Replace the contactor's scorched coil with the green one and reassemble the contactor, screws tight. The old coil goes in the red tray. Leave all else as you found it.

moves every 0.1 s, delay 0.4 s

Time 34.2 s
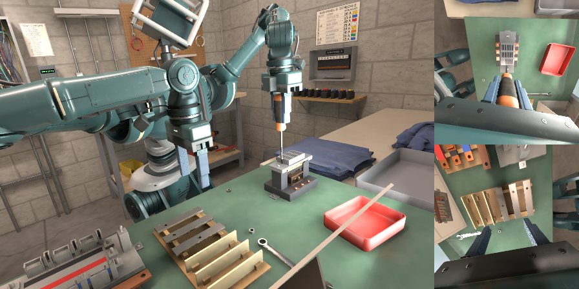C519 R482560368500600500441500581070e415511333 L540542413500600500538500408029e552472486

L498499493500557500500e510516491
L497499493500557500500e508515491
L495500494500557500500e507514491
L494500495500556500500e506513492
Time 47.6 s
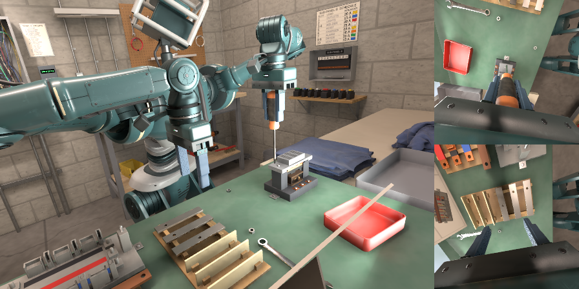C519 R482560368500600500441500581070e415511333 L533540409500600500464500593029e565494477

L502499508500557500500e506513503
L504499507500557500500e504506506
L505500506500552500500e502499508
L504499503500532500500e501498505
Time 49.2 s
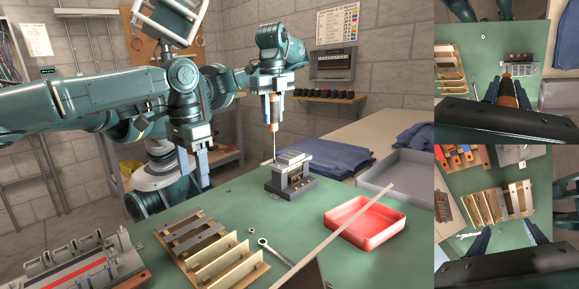C519 R482560368500600500441500581070e415510333 L534544415501600500592500540029e569503479

L499506490498442501500e495491498
L502506490498443501500e495491499
L504506490498442500500e495490499
L506506491499442500500e496490500
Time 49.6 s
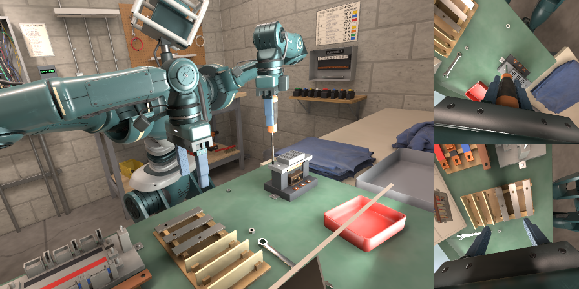C519 R482560368500600500441500581070e415511333 L532544411501600501522499598029e566496477

L507506493499443499500e496490501
L509506495499442499500e495489503
L510506496499442498500e495489504
L511505498499442498500e495489505
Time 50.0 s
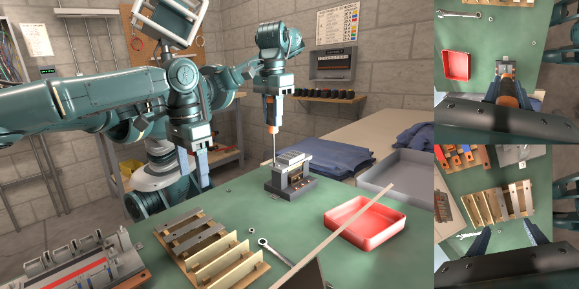C519 R482560368500600500441500581070e415510333 L533544408499600501440499580029e563491476

L511505501500442498500e495488506
L511505503501442499500e494487506
L510505505501442499500e493486507
L508505507501442499500e492486507
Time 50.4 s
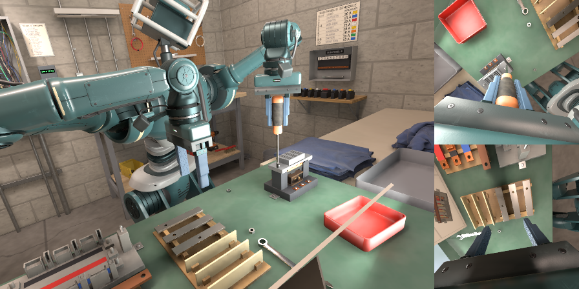C519 R482560368500600500441500581070e415511333 L536544407499600500400499505029e561486478

L507505509502442499500e491485507
L505505510502443499500e490484506
L502505510502443499500e488483505
L499505510502443500500e486482504
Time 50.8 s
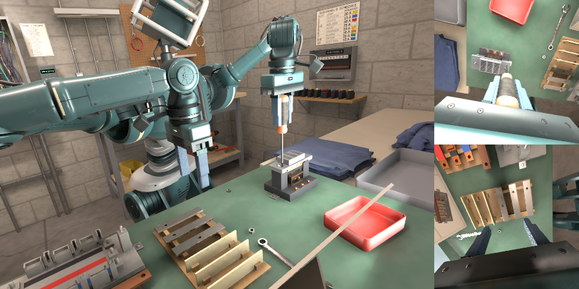C519 R482560368500600500441500581070e415511333 L539544408499600499432498426029e558480481

L498505510502446500500e485483503
L498505507503466500500
L499505504503488501500
hold
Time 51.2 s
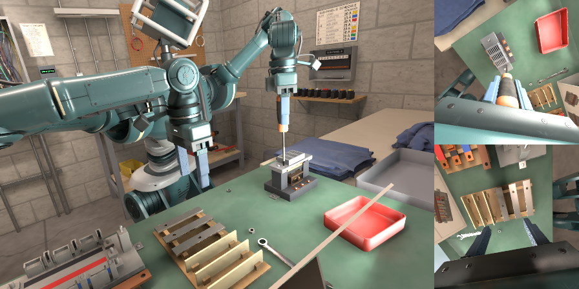C519 R482560368500600500441500581070e415511333 L540544411500600498512498401029e553473485

hold
L500498503
L500493503502503501500
L501492497500524500500
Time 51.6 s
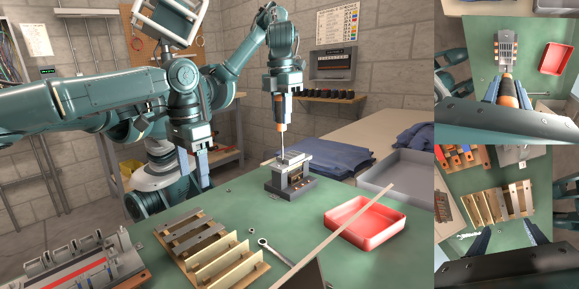C519 R482560368500600500441500581070e415511333 L540544413500600499541499409029e551470485

L502496494500546499500e511513495
L502499493500554500500e512515493
L500500492500556500500e512516492
L499500492500557500500e510516492
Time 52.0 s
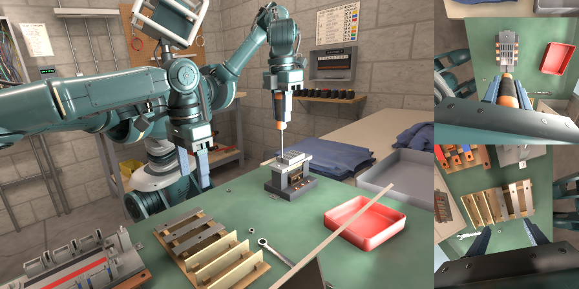C519 R482560368500600500441500581070e415511333 L540542413499600500534500406029e551470485

L497500493500557500500e509515491
L495499494500557500500e508514492
L493499495500557500500e507514492
L492500497500556500500e506513493
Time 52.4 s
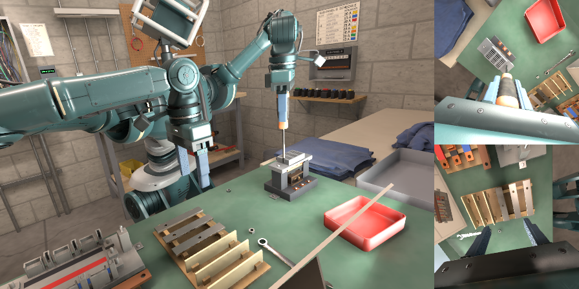C519 R482560368500600500441500581070e415511333 L540541409500600500444500417029e557478482

L492499498500557500500e506513494
L492499500500557500500e506512496
L492500502500557500500e505511497
L492500504500556500500e506512498
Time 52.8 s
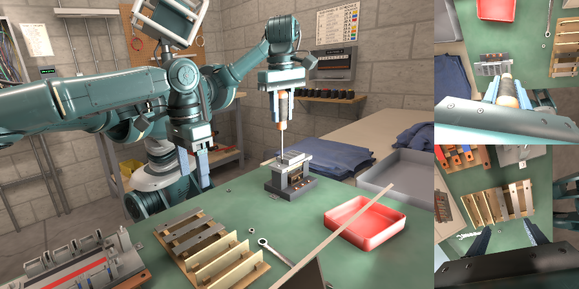C519 R482560368500600500441500581070e415511333 L538541407500600500402500479029e560483479

L493499505500556500500e506513499
L495499506500557500500e506512501
L496499507500557500500e507512503
L497499508500557500500e507512502
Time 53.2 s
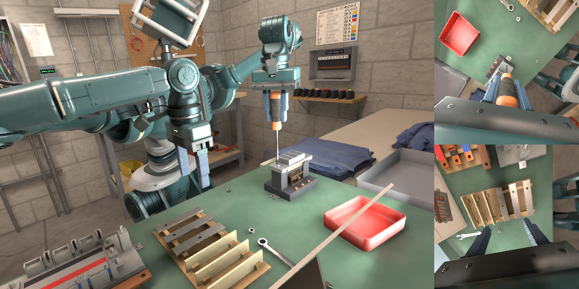C519 R482560368500600500441500581070e415511333 L534541408500600500428500569029e563490477

L499500508500557500500e507513503
L501500508500557501500e507514504
L503499508500557500500e506513504
L504499508500557500500e505512503
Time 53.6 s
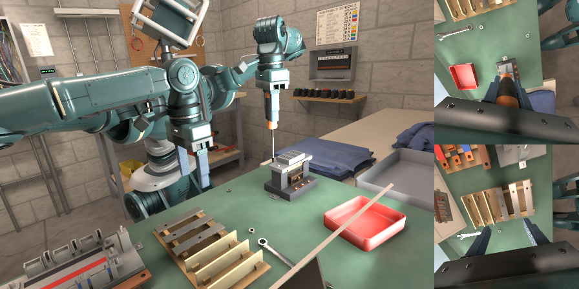C519 R482560368500600500441500581070e415511333 L532540410501600500496500600029e565494477

L505499506500553500500e505512503
L503500503500532500500e503507502
L501500501500511500500
hold
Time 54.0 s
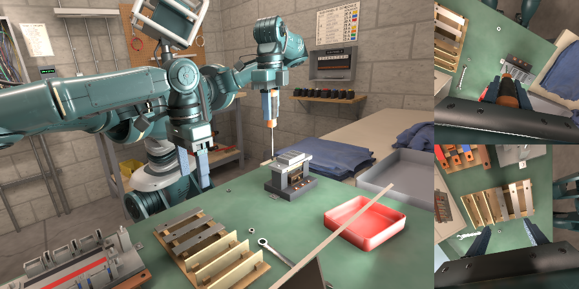C519 R482560368500600500441500581070e415511333 L533540414500600500581500559029e568501479

hold
L500506499
L501512498
L501512498
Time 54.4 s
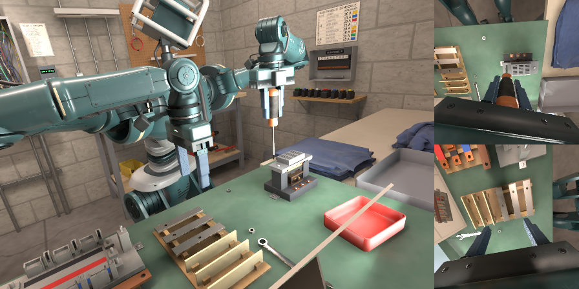C519 R482560368500600500441500581070e415511333 L534540415500600500594500533029e569503480

L500509499500496500500
L497506497500476500500
L495506494500454500500e497492497
L494506492500444501500e496490497
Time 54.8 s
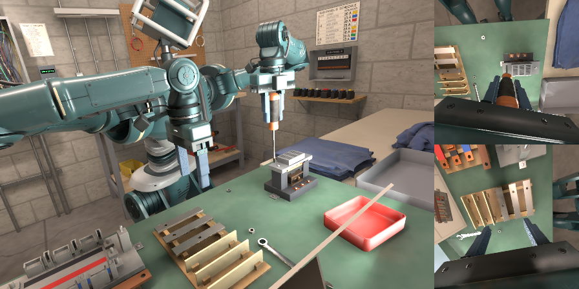C519 R482560368500600500441500581070e415511333 L534544415500600500594500533029e570505479

L495506491499443501500e496491497
L497506490499443501500e496492497
L499506490498442501500e496491498
L502506490498443501500e496491500
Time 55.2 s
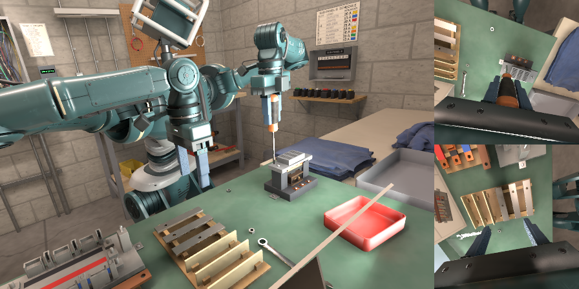C519 R482560368500600500441500581070e415511333 L533544413501600501561499579029e568501478

L504506490498442500500e496491500
L506506491499442500500e496491500
L507506492499443500500e496490501
L509505494499442499500e496490503
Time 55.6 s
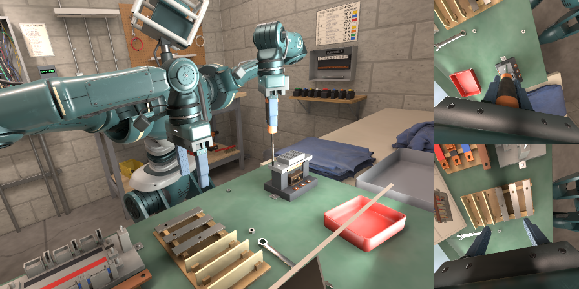C519 R482560368500600500441500581070e415511333 L532544410500600501479499598029e566496476

L510505496499442498500e496490504
L511505499499442498500e496489506
L511505501500442498500e496488506
L510505503501442499500e495487507
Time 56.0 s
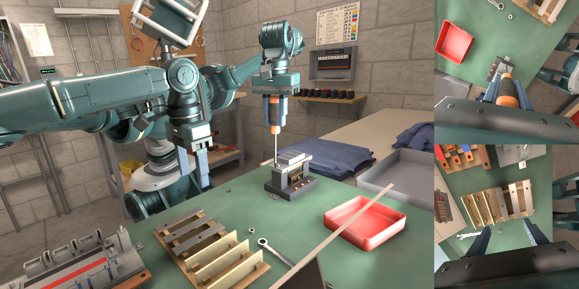C519 R482560368500600500441500581070e415511333 L535544407499600501412498547029e563491476

L509505505501443499500e495487507
L508505507501442499500e494487508
L507505509502442499500e493485508
L504505510502443499500e491484507
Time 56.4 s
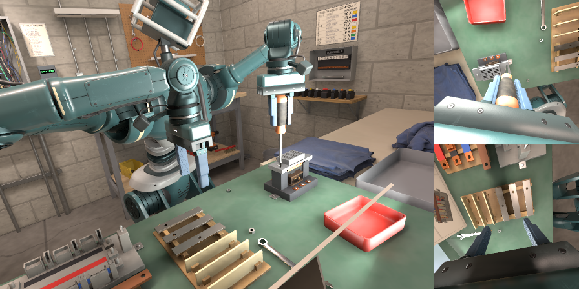C519 R482560368500600500441500581070e415511333 L538544407499600499407499462029e561486479

L502505510502442499500e490484507
L500504510502442500500e488484506
L499504510502446500500e488484504
L498504507502467500500e492490501
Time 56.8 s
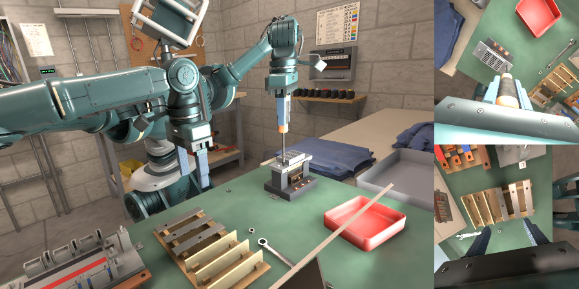C519 R482560368500600500441500581070e415511333 L540544409499600499459499409029e559481482

L499504504502488500500e497496499
Le499500498
hold
L500503502502500501500
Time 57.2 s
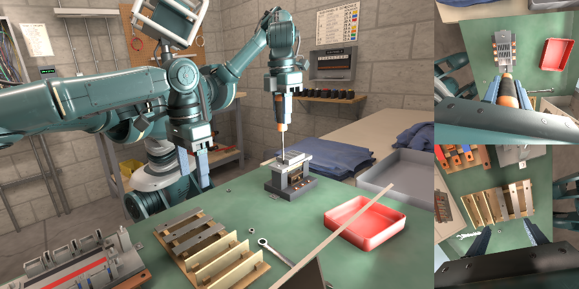C519 R482560368500600500441500581070e415511333 L540544413501600499539498408029e554473486

L500498502
L500492501502504501500
L501492497501524500500
L502496494500546499500e509512495
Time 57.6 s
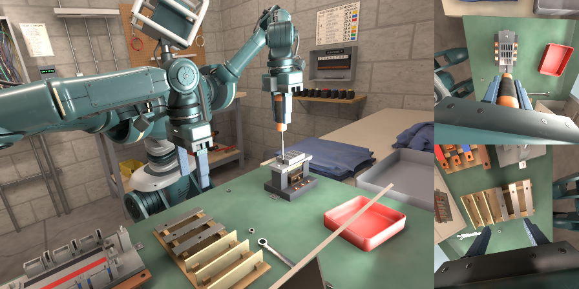C519 R482560368500600500441500581070e415511333 L540544413500600499541499409029e554473486

L502499492499555500500e510514493
L500499492500556500500e510515492
L499499493500556500500e509515492
L497500493500557500500e508515492
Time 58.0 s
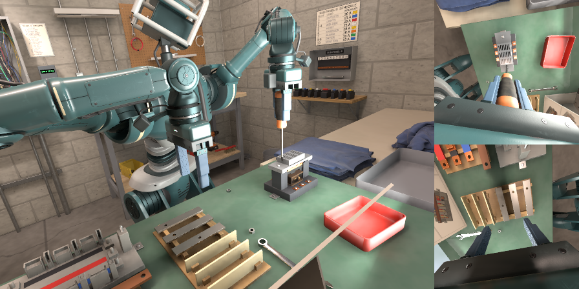C519 R482560368500600500441500581070e415511333 L540541412500600501506501400029e556476484

L495500494500557500500e507514492
L493499495500557500500e505513492
L492499496499557500500e505512493
L492500498500557500500e505512494
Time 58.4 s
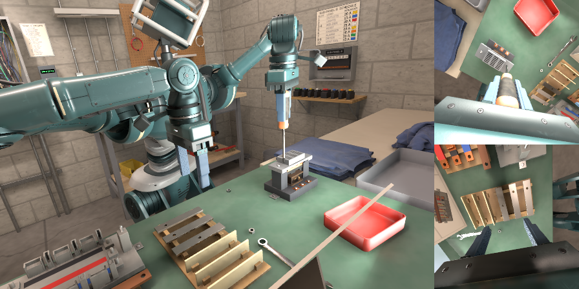C519 R482560368500600500441500581070e415511333 L540541409500600500428500431029e560483481

L492500500500556500500e505512495
L492499502500556500500e505512496
L492499504500556500500e505511498
L493500505500557500500e505511499
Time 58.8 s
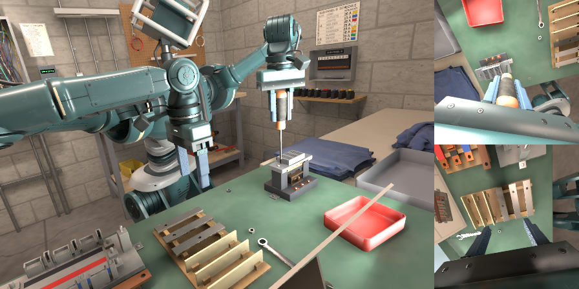C519 R482560368500600500441500581070e415511333 L537541407500600500400500500029e562487478

L494499506500557500500e505511500
L496499507500557500500e506512501
L498500509500557500500e506513502
L499499509500557500500e506512503
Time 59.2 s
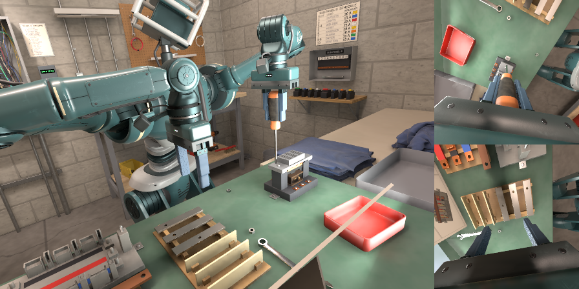C519 R482560368500600500441500581070e415511333 L533541408500600500444500583029e564493476

L501499508500557500500e506512504
L503499508500556500500e505512503
L504500507500557500500e503503506
L505500506500553500500e502499507
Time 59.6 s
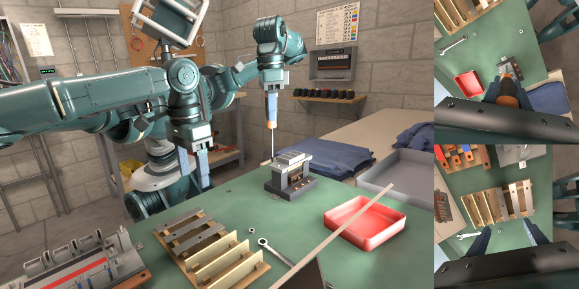C519 R482560368500600500441500581070e415511333 L532540412500600500528500596029e567499477

L503499503500532500500e502501504
L501500501500511500500
hold
hold
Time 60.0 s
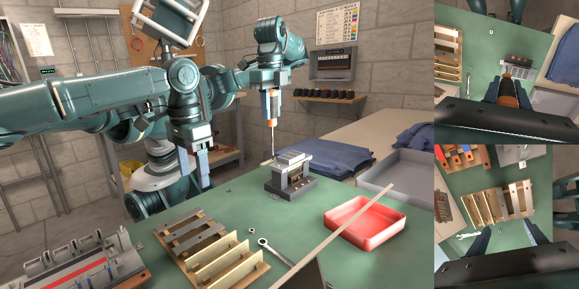C519 R482560368500600500441500581070e415511333 L534540415500600500591500542029e569501480

L500506498
L501512496500500501500
L501512497
L500509499500496500500
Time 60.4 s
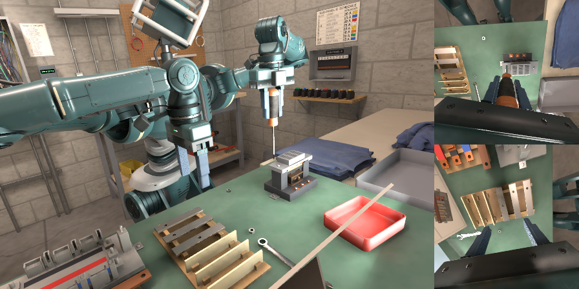C519 R482560368500600500441500581070e415511333 L534540415500600500594500533029e569502480

L497505498500476499500
L495505495500455500500e496491498
L495505492500445501500e495488497
L496505491499442501500e495489497
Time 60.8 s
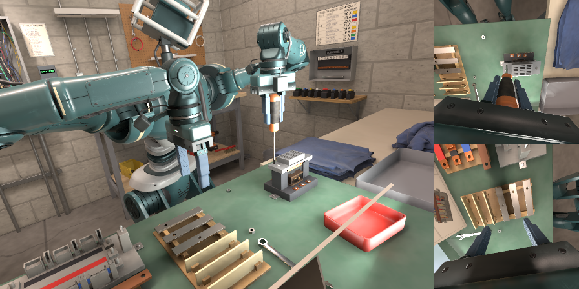C519 R482560368500600500441500581070e415510333 L534544414499600500593501536029e569504479

L497505490499442501500e495490497
L499505490499443500500e495491497
L502505490499442500500e495490499
L504505491498442500500e496490500
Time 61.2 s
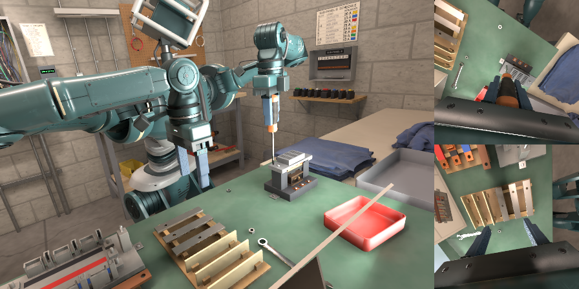C519 R482560368500600500441500581070e415510333 L532544412501600501542499591029e567498478

L506505492498442500500e496490501
L507505493499443499500e495489501
L509501496500443499500e494488501
L509499499501443499500e493486502
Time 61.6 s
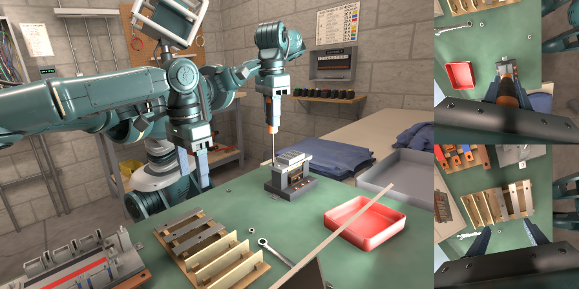C519 R482560368500600500441500581070e415511333 L532544409500600501468499595029e565494476

L511499501501442499500e493485504
L512499502502443498500e492484504
L512499505503443497500e491483504
L511499507503443496500e491483505
